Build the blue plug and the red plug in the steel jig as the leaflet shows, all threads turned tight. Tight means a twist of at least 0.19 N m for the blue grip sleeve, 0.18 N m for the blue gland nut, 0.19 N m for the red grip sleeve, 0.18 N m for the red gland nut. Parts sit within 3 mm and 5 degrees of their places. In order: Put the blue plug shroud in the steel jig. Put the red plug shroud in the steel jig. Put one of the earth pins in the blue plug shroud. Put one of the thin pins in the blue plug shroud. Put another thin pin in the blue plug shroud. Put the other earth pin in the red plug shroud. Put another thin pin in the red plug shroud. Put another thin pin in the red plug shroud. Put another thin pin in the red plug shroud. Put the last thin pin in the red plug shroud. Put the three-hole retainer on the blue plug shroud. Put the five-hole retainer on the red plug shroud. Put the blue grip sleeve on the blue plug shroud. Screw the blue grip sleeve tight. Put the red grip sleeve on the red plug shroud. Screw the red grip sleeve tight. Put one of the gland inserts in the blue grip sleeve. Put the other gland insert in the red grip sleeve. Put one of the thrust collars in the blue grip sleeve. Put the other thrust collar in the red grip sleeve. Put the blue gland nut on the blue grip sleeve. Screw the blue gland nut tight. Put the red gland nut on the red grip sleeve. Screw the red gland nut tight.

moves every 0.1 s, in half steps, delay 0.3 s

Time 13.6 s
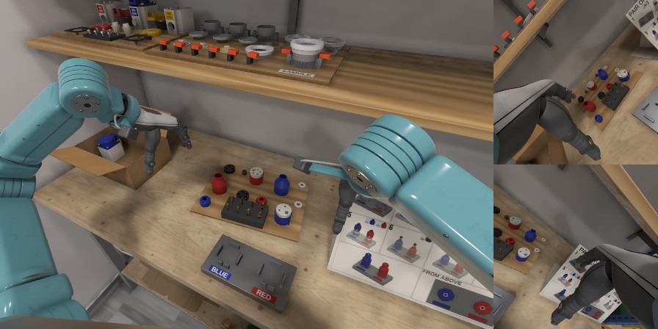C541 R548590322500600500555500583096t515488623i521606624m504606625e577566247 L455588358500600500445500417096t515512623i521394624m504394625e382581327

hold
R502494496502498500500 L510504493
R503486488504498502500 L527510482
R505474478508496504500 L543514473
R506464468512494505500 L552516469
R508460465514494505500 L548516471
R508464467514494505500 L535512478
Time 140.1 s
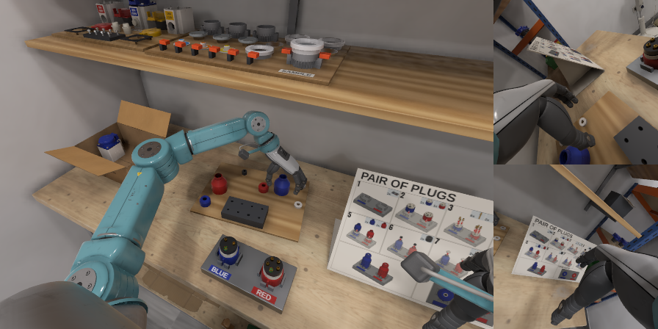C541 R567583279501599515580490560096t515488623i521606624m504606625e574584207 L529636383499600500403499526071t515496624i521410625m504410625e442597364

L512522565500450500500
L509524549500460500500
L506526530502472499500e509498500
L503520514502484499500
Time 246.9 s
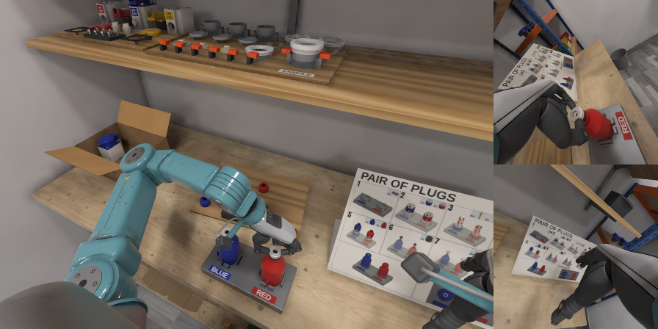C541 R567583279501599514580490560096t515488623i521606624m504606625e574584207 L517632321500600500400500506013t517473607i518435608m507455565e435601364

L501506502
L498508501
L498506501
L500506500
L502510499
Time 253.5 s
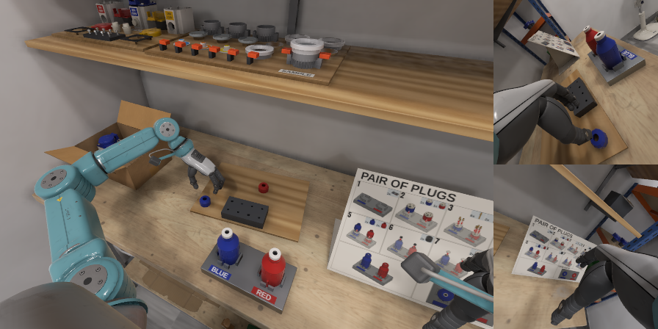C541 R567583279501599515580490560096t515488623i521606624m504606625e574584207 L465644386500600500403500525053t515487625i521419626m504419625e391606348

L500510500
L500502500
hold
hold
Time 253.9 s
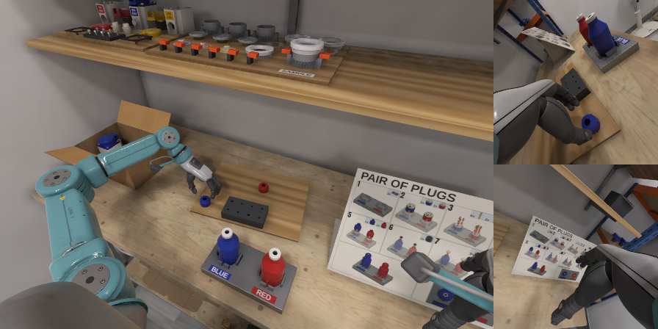C541 R567583279501599514580490560096t515488623i521606624m504606625e574584208 L463652388500600499404500527053t515487625i521419626m504419625e391606348

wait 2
L500508500
L500518500
L498534501
L498542501t500497500i500503500m500503500
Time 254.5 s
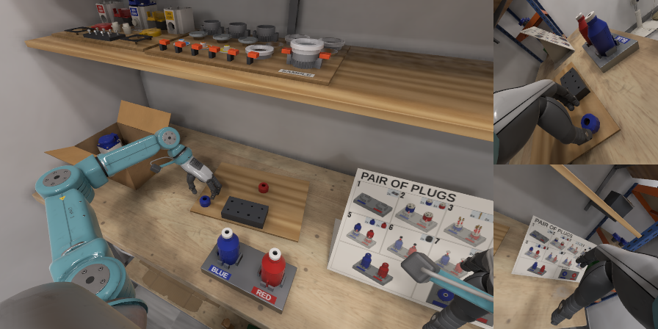C541 R567583279501599514580490560096t515488623i521606624m504606625e574584208 L463653388500600500404500527053t515487625i521419626m504419625e391606348

L500538500t500495500i500505500m500505500
L502528499t500495500i500505500m500505500
L500514500t500496500i500506500m500505500
Lt500496500i500506500m500505500
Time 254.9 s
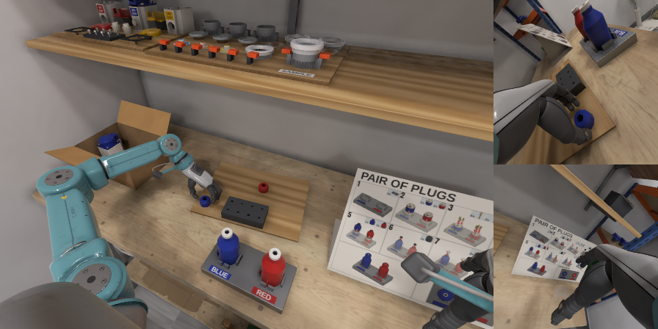C541 R567583279501599514580490560096t515488623i521606624m504606625e574584208 L463660388500600499404500527048t515485625i521422626m504422625e391606348

L500500500t500496500i500506500m500505500
Lt500496500i500506500m500505500
Lt500501500i500501500m500505500
Lm500505500
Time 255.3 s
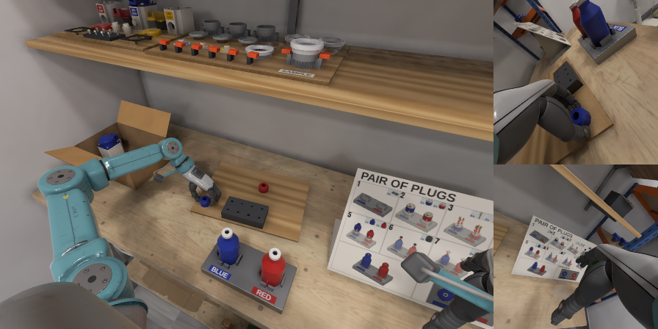C541 R567583279501599514580490560096t515488623i521606624m504606625e574584208 L463662388500600500404500527037t515480625i521429626m504428625e391606348

Lt500495499i500505499m500500499
Lt501487498i500509498m500501499
Lt501485497i500509498
Lm500503500
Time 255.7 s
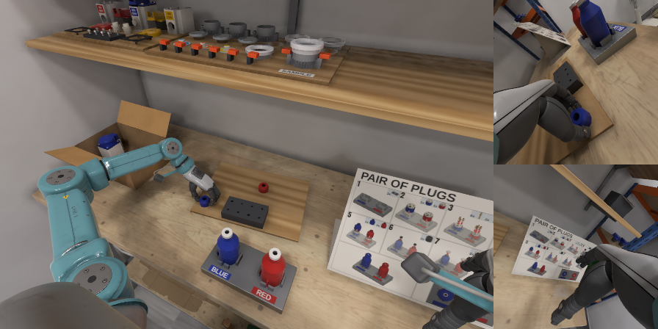C541 R567583279501599514580490560096t515488623i521606624m504606625e574584208 L463662388500600500404500527035t515481625i521431626m504432625e391606348

Li499509498m500503499
L500490500i499510498m500504499
L500472500t501487498
L504450494
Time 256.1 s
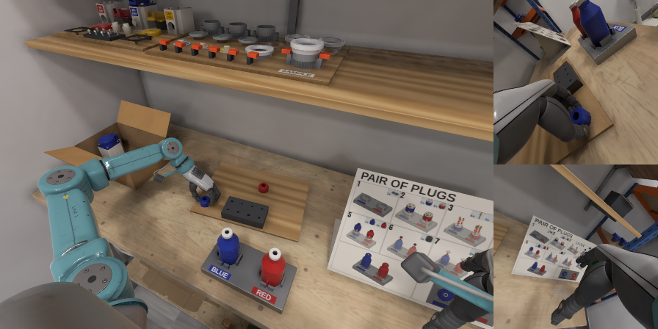C541 R567583279501599514580490560096t515488623i521606624m504606625e574584208 L463662388500600500404500527032t515479624i522431626m504431625e391606348

L507432483i499511497
L515422468t501486497e494504496
L523420453
L530426438t501485497i500511497
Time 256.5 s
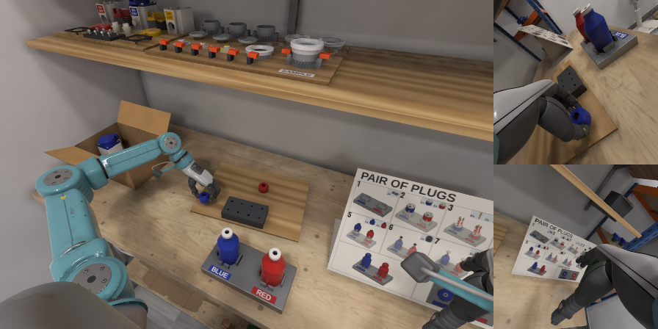C541 R567583279501599514580490560096t515488623i521606624m504606625e574584208 L464653387500600500404500527032t515479625i521431626m504432625e390606348

L535438427t502483497i500512497
L538450419500500500500t502483496
L540456415
L542462414m500504499
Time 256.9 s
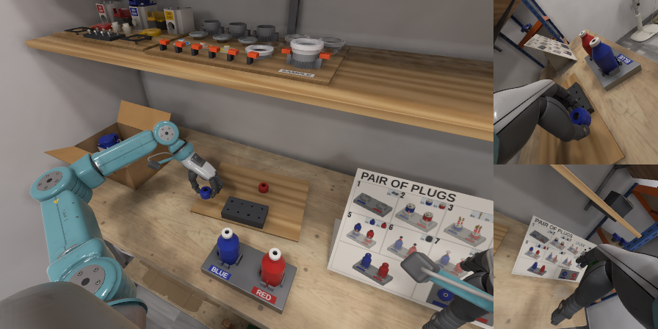C541 R567583279501599514580490560096t515488623i521606624m504606625e574584207 L469637374500600500404500526032t515479624i521431626m504432625e389606347

L543466411
L543470411
L543472411
L539478418
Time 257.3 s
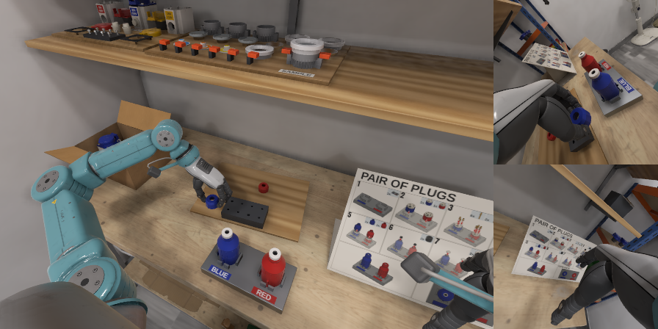C541 R567583279501599514580490560096t515488623i521606624m504606625e574584207 L478629356500600501404500526032t515479624i521431626m504432625e391605348

L534486429
L526496449
L514508470
L505512488
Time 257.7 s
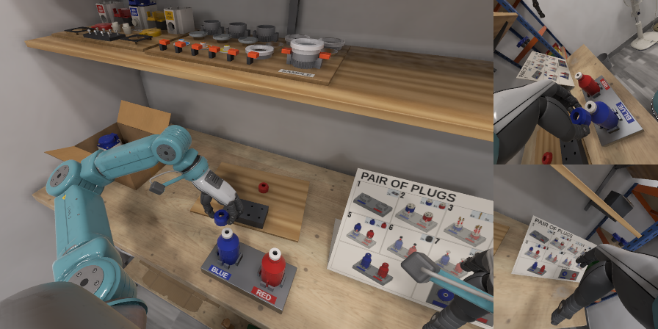C541 R567583279501599514580490560096t515488623i521606624m504606625e574584207 L486624339500600501404500526032t515479624i521431626m504432625e398604353

L500508496
hold
hold
hold
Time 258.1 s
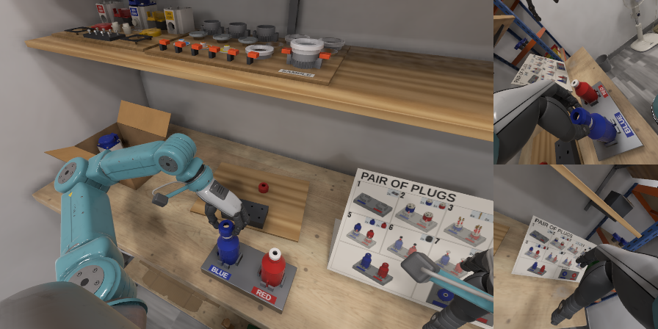C541 R567583279501599514580490560096t515488623i521606624m504606625e574584207 L488626335500600500404500526032t515479624i521431626m504432625e399604354

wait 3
L501502502
L501504502
L499504503
L499506503
L500506500
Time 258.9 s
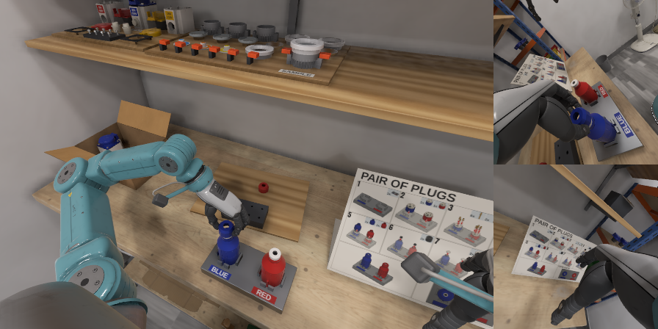C541 R567583279501599514580490560096t515488623i521606624m504606625e574584207 L488626335500600500404500527032t515478624i521431626m504432625e399604354

L500506500
L500506500
L500510500
L500512500
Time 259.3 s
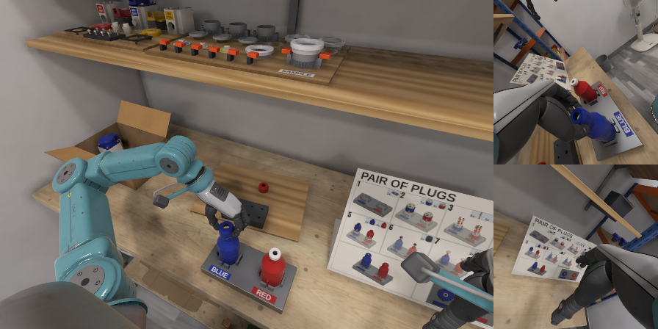C541 R567583279501599514580490560096t515488623i521606624m504606625e574584207 L488627335500600500404500527032t515478624i521431626m504432625e399604353

L500512500
L500512500
L500510500
hold
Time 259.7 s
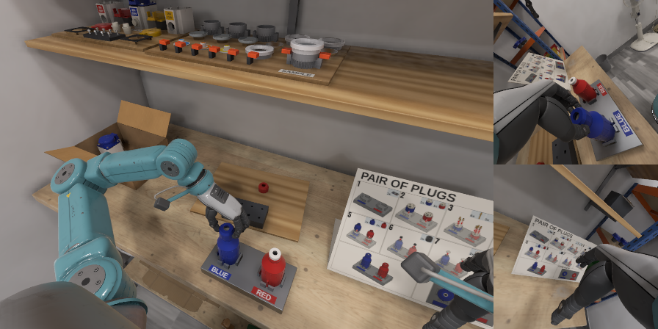C541 R567583279501599514580490560096t515488623i521606624m504606625e574584207 L488630335500600500404500527032t515478624i521431626m504432625e398604353

hold
L499504498501544502500
L497504499501588502500t502486497m501503499
L498504501500608500500i499511497
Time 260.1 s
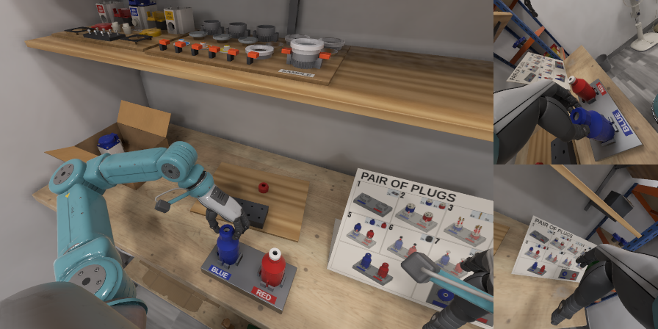C541 R567583279501599514580490560096t515488623i521606624m504606625e574584207 L488631335500600500404500527032t515478624i521431626m504432625e397604353

L498504501500610500500t502487498
L497504499501610502500e589498538
L498504501501610502500t501487498
L496502502501610502500m500502499
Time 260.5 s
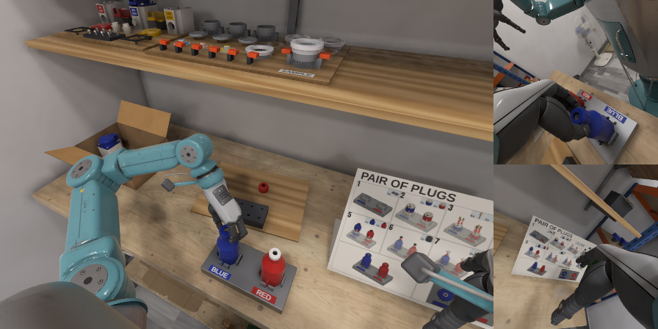C541 R567583279501599514580490560096t515488623i521606624m504606625e574584207 L487631335501600500442500582032t516479624i521431626m504432625e409605359

L496504502501608502500
L499504503500596500500i500510498
L499502503500584500500e570494505
L499502503501576502500t501490498i500507498e549462500
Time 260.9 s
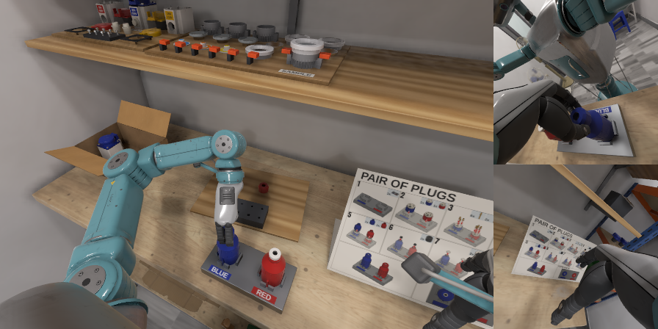C541 R567583279501599514580490560096t515488623i521606624m504606625e574584208 L487631335501600500516500599032t515479625i521432625m504432625e428605364

L499504503501576502500t500497500i500503500m500501500e539428494
L499502503501578502500t500501500i499500500m500499500
L499502503500568500500t500501500i500499500e527418482
L499502503500540500500t500501500i500499500m500498500
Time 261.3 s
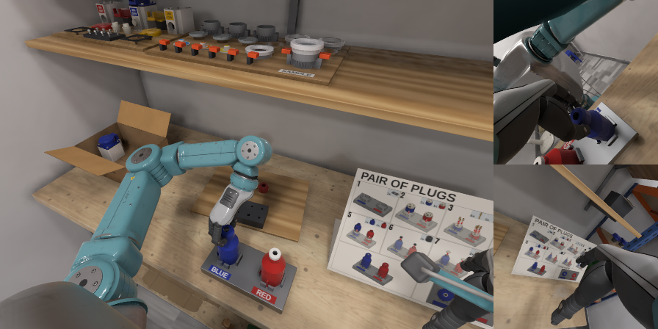C541 R567583279501599514580490560096t515488623i521606624m504606625e574584207 L487631335500600500567500574033t515480625i521431626m504432625e440598364

L500500500502500499500t500502500i500498500m500498500
L499500498502452499500t500505500i500493500m500494500
L500500500500418500500i500493499m500492500e447506502
L500500500500402500500t500502499
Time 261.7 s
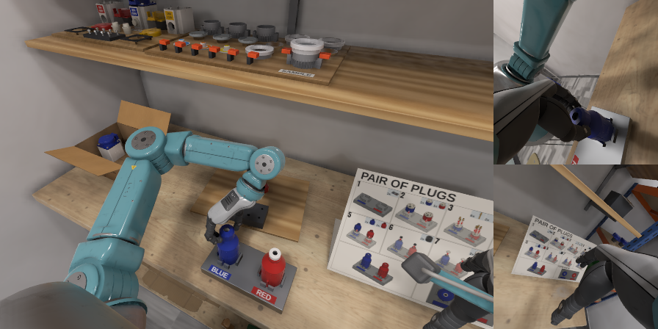C541 R567583279501599514580490560096t515488623i521606624m504606625e574584207 L487631336500600500585500552037t515482625i521429626m504430625e443588362

L501498497500400500500i500498500
L501498497500400500500
L500500500499400498500
L500500500499398498500
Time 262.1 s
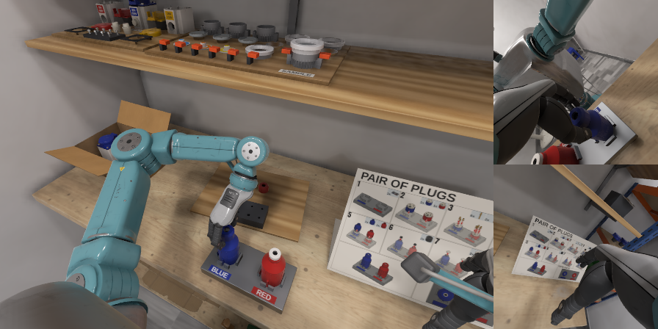C541 R567583279501599514580490560096t515488623i521606624m504606625e574584208 L487631335500600501536499593048t515485624i521422625m504422625e431591362

L502500499500398500500
L502500499498400501500
L502500499498400501500t500496501i500504500m500503501
L500500500500400500500t500495501i500505500m500504501
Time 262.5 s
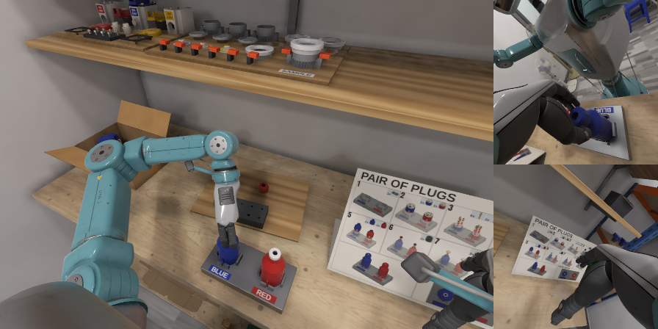C541 R567583279501599514580490560096t515488623i521606624m504606625e574584207 L487631335500600501464499593048t515485624i521422626m504422625e413598360

L500500500500412500500t500495500i500505500m500505500
L502500499499448498500t500495500i500506500m500506500
L502500499497494499500t500496500i500506500m500506500
L500500500498546501500t500501500i500506500m500505500
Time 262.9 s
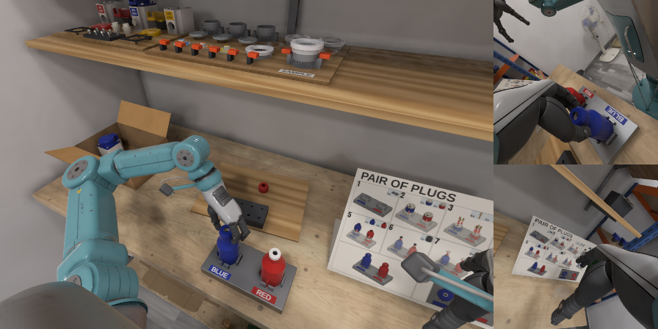C541 R567583279501599514580490560096t515488623i521606624m504606625e574584207 L487631335500600501413499549040t516481625i521426626m504425626e401606355

L498500501501582502500i500500499m500506500
L498500501500598500500t499495499i500503499m500501499
L497502499500602500500t500489498i500505499m500500499
L497502499500602500500t500485498i500509499m500501499
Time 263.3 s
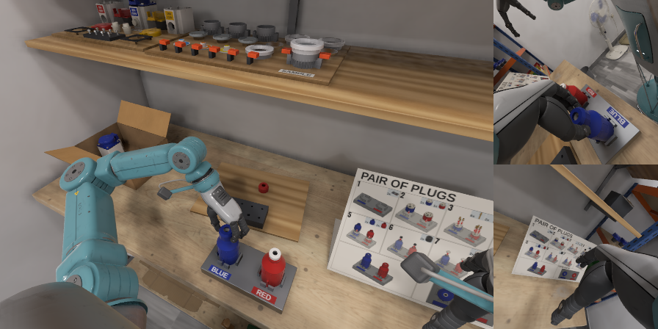C541 R567583279501599514580490560096t515488623i521606624m504606625e574584207 L487631335500600501426499567035t516481625i521430626m504432626e404604356

L500500500500602500500t500487498i500509498m501504499e580444516
L501500502500602500500i499510498
L499500503502602499500
L498502501500602500500i499509498m500504499e579474505
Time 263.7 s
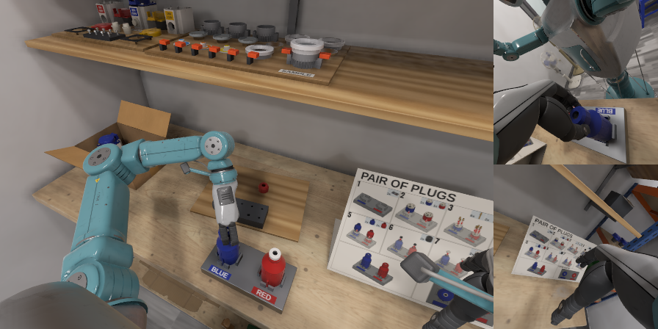C541 R567583279501599514580490560096t515488623i521606624m504606625e574584207 L487631335500600500490500600033t515478624i522430626m504431625e420596361

L499500503500600500500t501492498i500506498m500503499
L501500502500600500500t500498500i500501500m500501500e570478496
L500500500500588500500t500501500i500499500m500499500
L500500500502552499500t500501500i500498500m500498500
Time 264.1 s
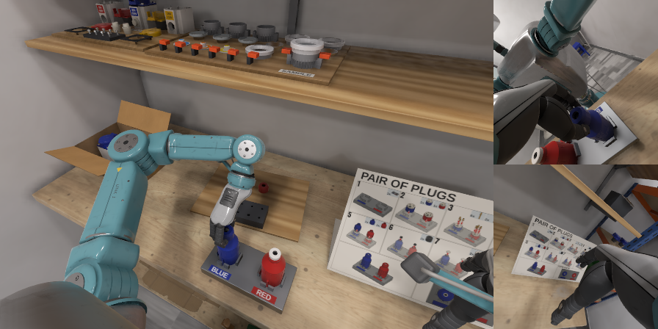C541 R567583279501599514580490560096t515488623i521606624m504606625e574584207 L487631336500600500560500580033t515479624i521430626m504431625e436589362

L500502500502504499500t500501500i500498500m500497500
L500500500500452500500t500502500i500497500m500497500
L499500498500418500500t500506500i500493500m500493500e450508503
L499500498500402500500t500505500
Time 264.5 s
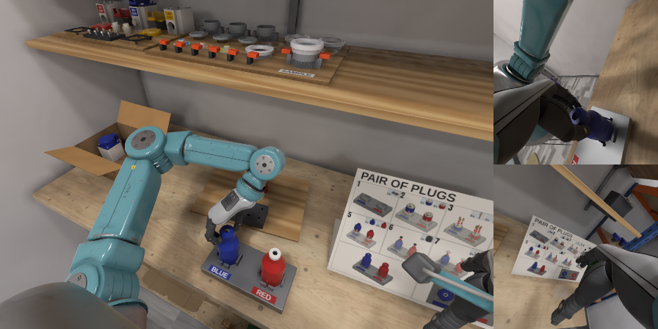C541 R567583279501599514580490560096t515488623i521606624m504606625e574584208 L487631336500600500586500552037t515481625i521428626m504429625e443587362

L499500498500398500500t500502500
L500500500500398500500
L502500499500400500500e417530490
L502500499499400498500
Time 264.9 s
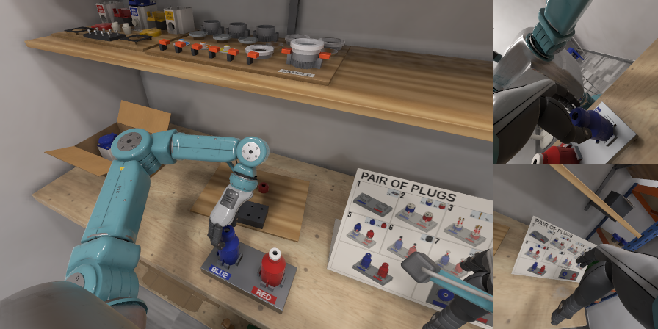C541 R567583279501599515580490560096t515488623i521606624m504606625e574584207 L487631335500600501536499593048t515486625i521422626m504422625e430591362

L502500499499400498500
L500500500500400500500
L500500500498398501500t500495500i500505500m500504500
L502500499498398501500t500493500i500506500m500505500
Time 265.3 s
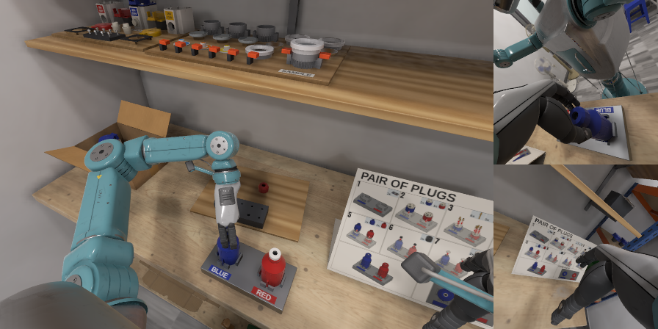C541 R567583279501599514580490560096t515488623i521606624m504606625e574584207 L487631335500600501464499593048t515485625i521421626m504422625e413598360

L502500499499412498500i500506500m500505500
L502498499499448498500t500495500i500506500m500505500
Lt500500499i500506500m500505500
Lt500501500i500501500m500505500
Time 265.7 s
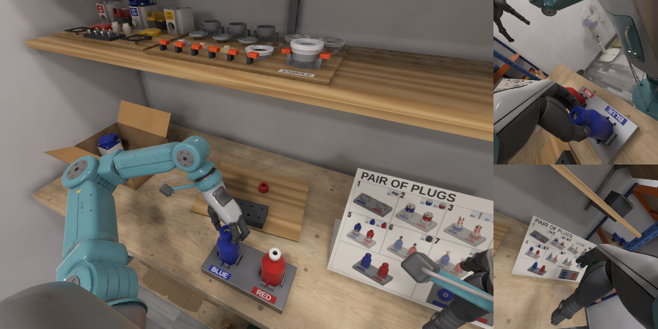C541 R567583279501599514580490560096t515488623i521606624m504606625e574584207 L487632335500600501412500548038t515480625i521427626m504426625e401606355

Lm500506500
Lt500496499i499504499m500501499
Lt501491499i499507499m500501499
hold
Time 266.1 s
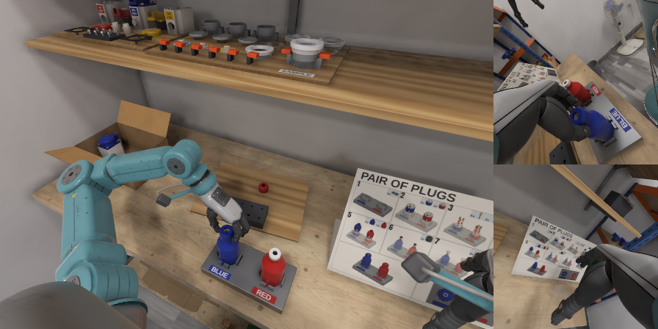C541 R567583279501599514580490560096t515488623i521606624m504606625e574584207 L488631335500600500409500541036t515481625i522429626m504431626e400607354

L498502501t500490498i500506498m500502499
Li500507498
Lm500503499
hold
hold
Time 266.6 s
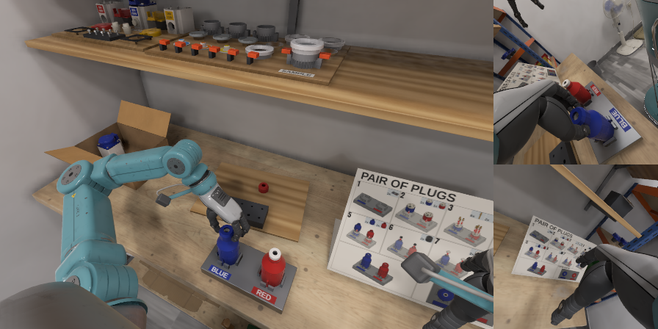C541 R567583279501599514580490560096t515488623i521606624m504606625e574584207 L487631335500600500409500541033t515479624i521431625m504431625e400607354

L498500501501540502500
L497500499501580502500t500490498i500508498
L498500501500600500500
L498500501500602500500t500489498i499509498e565454523
L498500501500602500500t501488498m501504499
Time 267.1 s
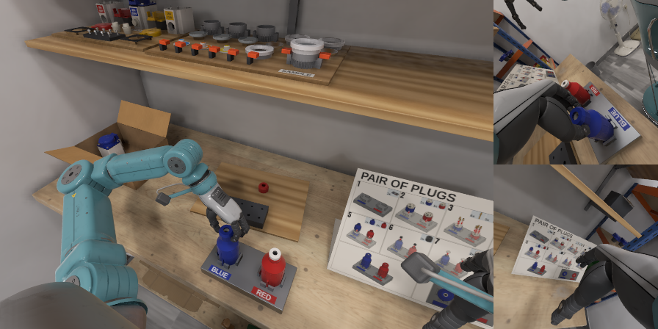C541 R566583279501599514580490560096t515488623i521606624m504606625e574584207 L487631335500600501418499558033t515479624i521431625m504431625e403604356

L498500501500602500500e579448519
L500502500500602500500
L501500502502600499500
L499500503502600499500
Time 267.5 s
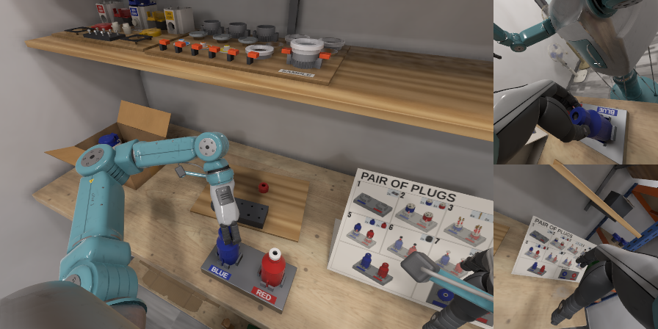C541 R566583279501599515580490560096t515488623i521606624m504606625e574584207 L487631335500600500478500597033t515479624i521431625m504431625e418595361

L499500503500602500500t500491499i500507499m500503500e577474502
L501502502500602500500t500497500i500502500m500501500
L501502502500594500500t500501500i500499500m500499500
L500500500500558500500t500501500i500499500m500498500
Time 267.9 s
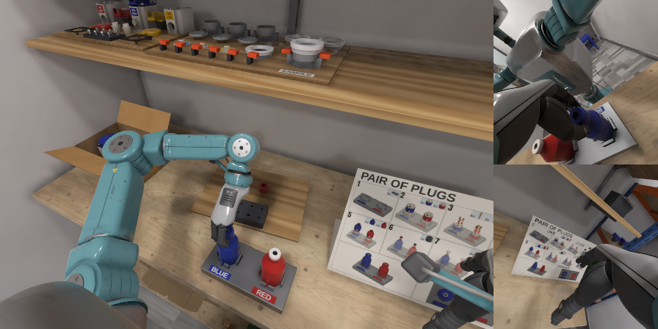C541 R567583279501599514580490560096t515488623i521606624m504606625e574584207 L487632335500600500549500587033t515479624i521431625m504431625e435589362

L500500500500514500500t500502500i500498500m500498500
L500500500502462499500t500502500i500497500m500498500e478498500
L499500498502422499500t500505500i500493500m500493500
L499500498500404500500t500504500
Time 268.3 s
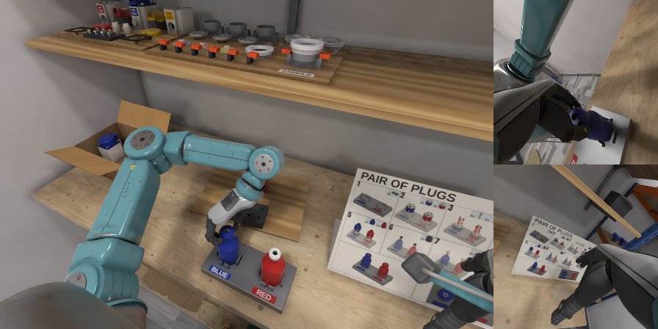C541 R567583279501599514580490560096t515488623i521606624m504606625e574584207 L487632336500600500587500550036t516481624i521430626m504429626e443587362

L500500500498400501500t500502500e428520500
L500500500500398500500i500498500
L501500497500398500500
L501500497499400498500t500499500
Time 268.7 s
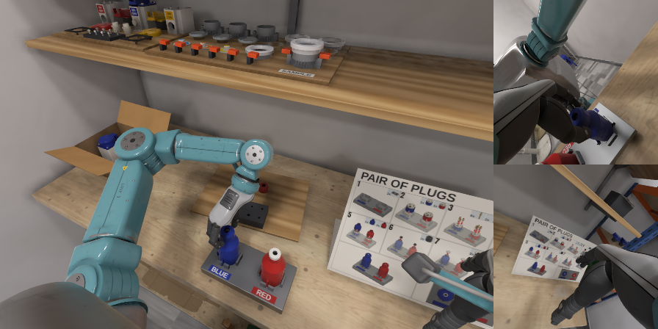C541 R567583279501599514580490560096t515488623i521606624m504606625e574584207 L487632335500600500548500588047t515485625i521423626m504423626e431590362

L502500499499400498500
L500500500500400500500
L500500500500400500500t500497500i500503500m500503500
L502500499500398500500t500495500i500506500m500506500
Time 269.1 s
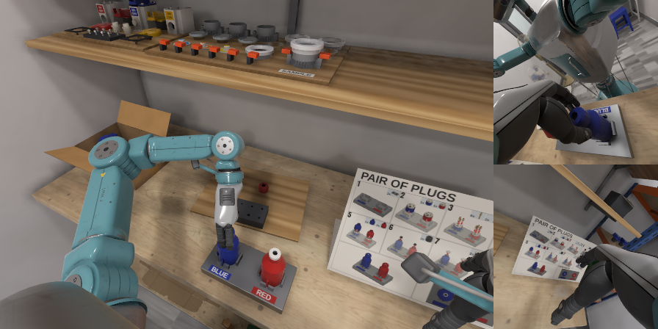C541 R567583279501599514580490560096t515488623i521606624m504606625e574584207 L487632335500600501477500597048t515485624i521422626m504422626e414598360

L502500499498406501500t500495500
L502498499497440499500t500495500i500506500m500506500
L500500500497484499500t500496500i500506500m500506500
L500500500500536500500t499500500i500503500m500506500
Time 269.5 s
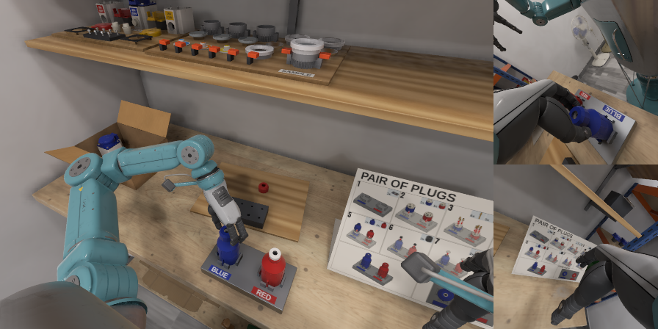C541 R567583279501599514580490560096t515488623i521606624m504606625e574584207 L487632335500600501418499557040t515481625i521426626m504426626e401606355

L498502501501578502500t500497499i500503499m500501499
L498502501500598500500t500491498i500505498m500501498
L498502501500602500500t500486497i500507498m500502498
L498500501500602500500m500503499
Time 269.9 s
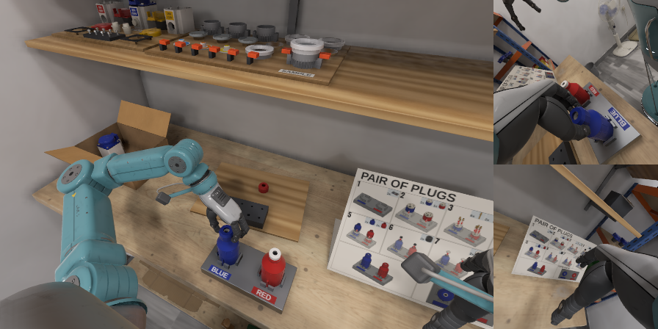C541 R567583279501599514580490560096t515488623i521606624m504606625e574584207 L487631335500600501418500557035t516481625i521430626m504431626e403604356

L498500501500602500500i499508498m500504499e580446518
L500500500500602500500t500489498
L498498501502600499500e582454508
L500500500500600500500
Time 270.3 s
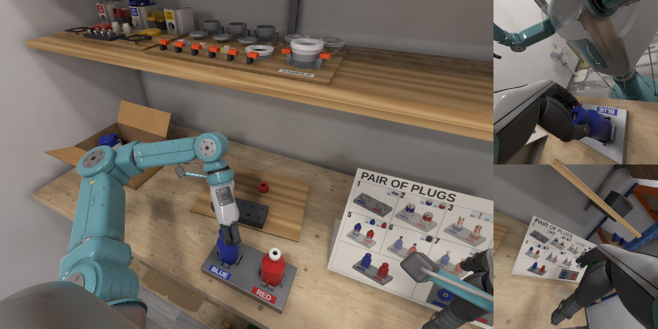C541 R567583279501599514580490560096t515488623i521606624m504606625e574584207 L487632335500600500478500598033t515478624i521430625m504430625e418596361

L501500502500602500500t500492499i500506499m501503500
L501500502500602500500t500497500i500502500m500501500e572476497
L498500501500594500500t500501500i500499500m500499500
L498500501500558500500i500499500m500498500
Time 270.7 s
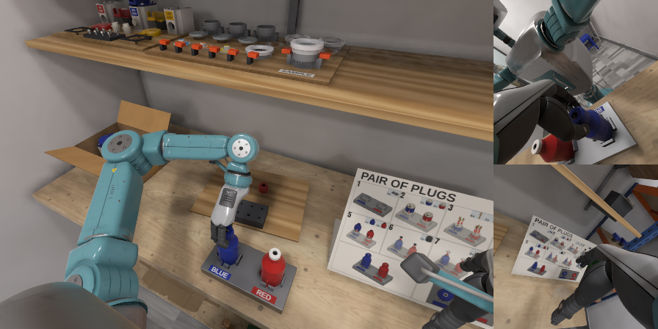C541 R567583279501599514580490560096t515488623i521606624m504606625e574584208 L487632335500600500549500587033t515478624i521430625m504430625e435589362

L500500500500514500500t500501500i500498500m500498500
L500500500502462499500t500502500i500497500m500497500
L499500498500422500500t500505500i500494500m500494500
L499500498500404500500t500506500e436516503
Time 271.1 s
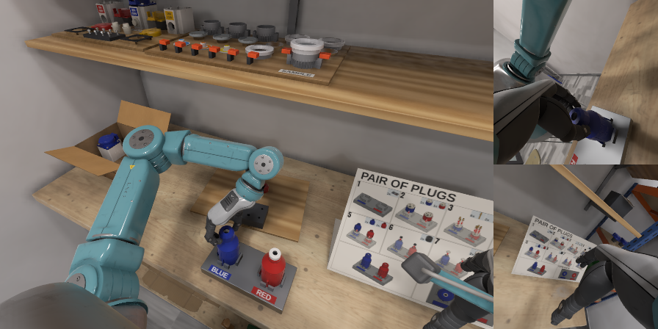C541 R567583279501599514580490560096t515488623i521606624m504606625e574584208 L487632336500600500587500550037t516480624i521429625m504428625e443586361

L500500500500400500500t500503500
L502500499500398500500i500498500
L502500499500398500500t500499500e412528490
L502500499500400500500
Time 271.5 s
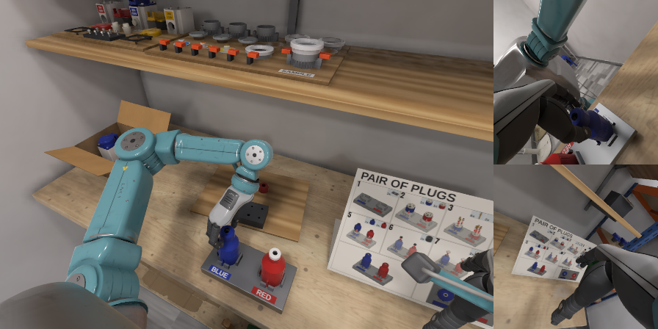C541 R567583279501599514580490560096t515488623i521606624m504606625e574584207 L487632335500600501548500588047t515485624i521423625m504423625e431590362

L501500497499400498500
L499500498499400498500
L500500500498400501500t500497500i500503500m500503500
L503500501498398501500t500495500i500505500m500505500
